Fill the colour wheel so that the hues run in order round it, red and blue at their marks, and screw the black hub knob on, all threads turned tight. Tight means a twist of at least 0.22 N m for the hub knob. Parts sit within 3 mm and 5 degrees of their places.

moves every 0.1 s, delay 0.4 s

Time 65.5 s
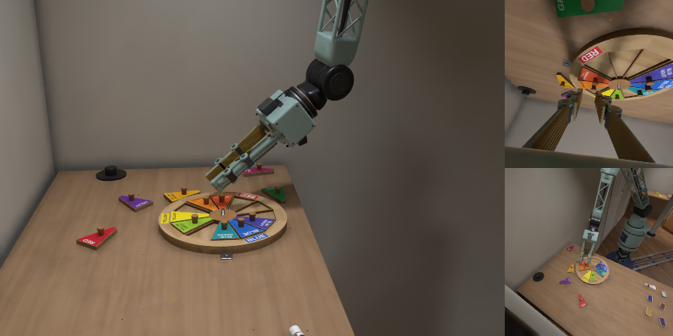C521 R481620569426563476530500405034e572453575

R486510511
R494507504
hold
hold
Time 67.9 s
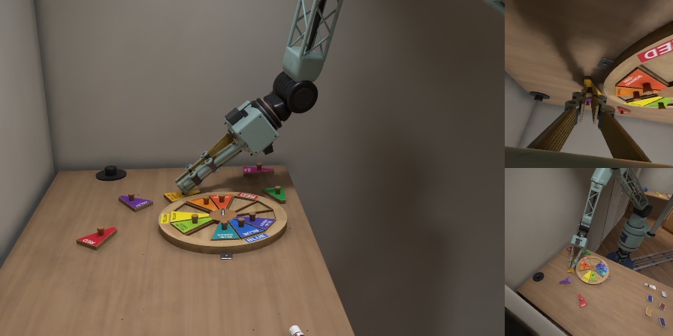C521 R462630584423561480526500403013e563467583

R501478498500505500500
R501478495500510500500
R502480489500515501500
R505485484500518502500
R506490480500519502500
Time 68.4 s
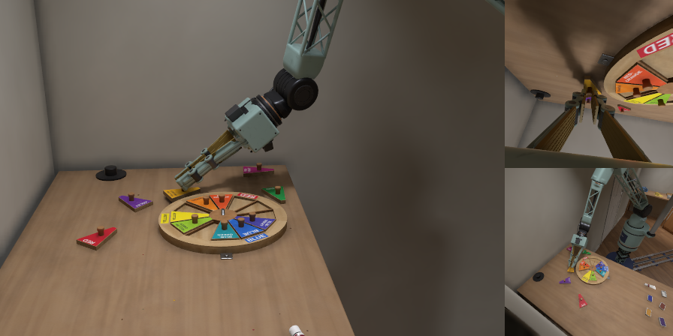C521 R462626584423560480525500403013e564465582

R507494479501520502500
R507497477501520502500
R507499475501521502500
R507500475501521501500
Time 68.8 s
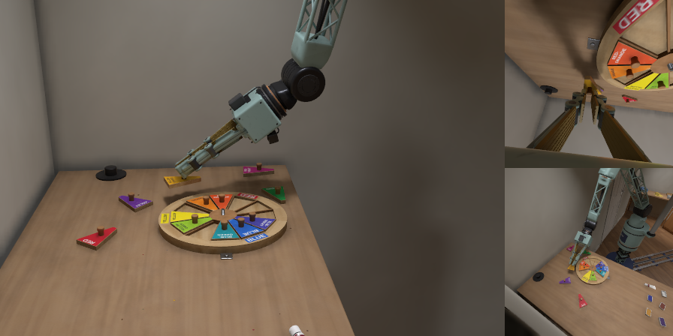C521 R463618580420559493507499400013e566456570

R507501475502521501500
R507502476502521501500
R507503475502522502500
R507506475502522502500
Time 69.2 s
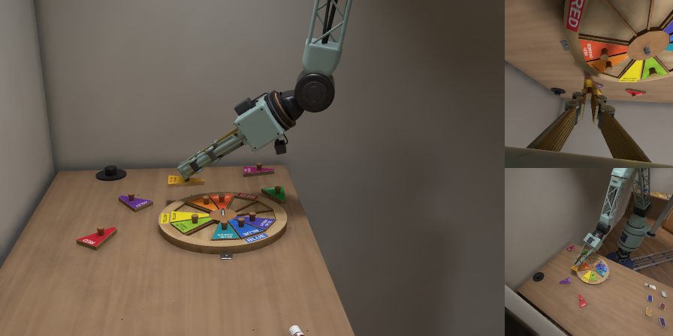C521 R465616572419557512484498401013e563454551

R507509477502521502500
R505513484502516501500
R502515492502509500500
R500512498
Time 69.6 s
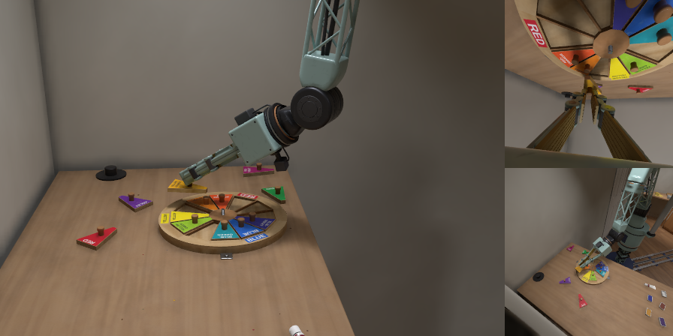C521 R468616561425555536454497411013e558455528

hold
R501501500
hold
hold
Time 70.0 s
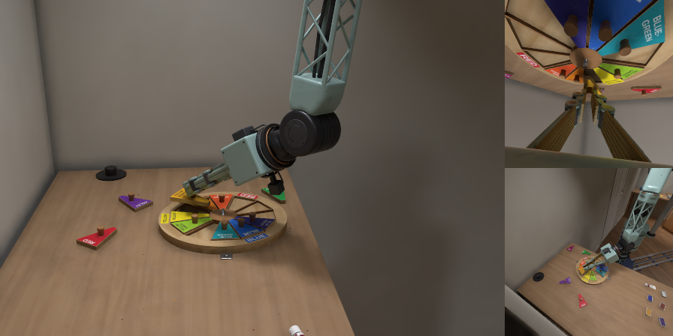C521 R470621554434553553436498423013e553461511

R500502500
R500506499
R500508499
R500507499
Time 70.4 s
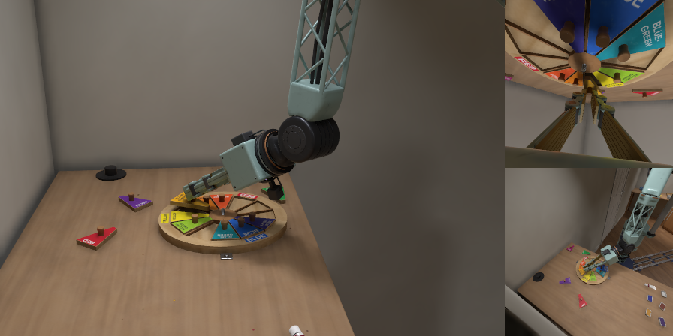C521 R470622554434553554436498423013e552463511

R502505499
R504503499
R503502499499500499500
R502501499498500497500
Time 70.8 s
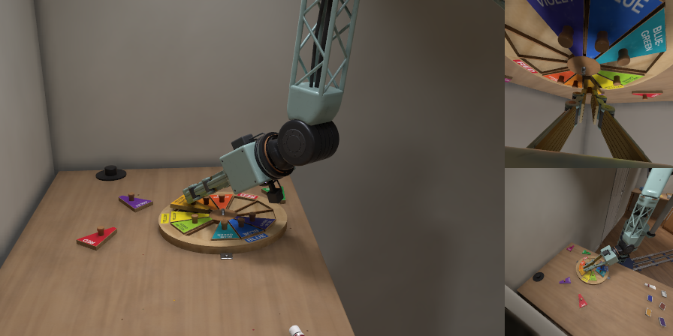C521 R470624554434553553436498423013e551464511

R500502500497500494500
R499502500497500494500
R499502501498500495500
R499501500499499497500
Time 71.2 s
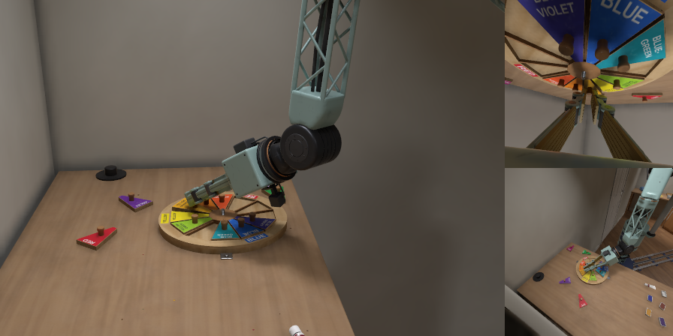C521 R471626553434553553436498423013e550465510

hold
R500501500
hold
hold
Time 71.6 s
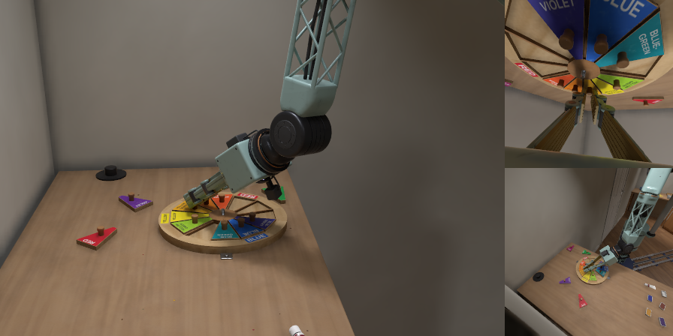C521 R471626554439560552435500424013e552462512

R500500500500500500510
hold
hold
hold
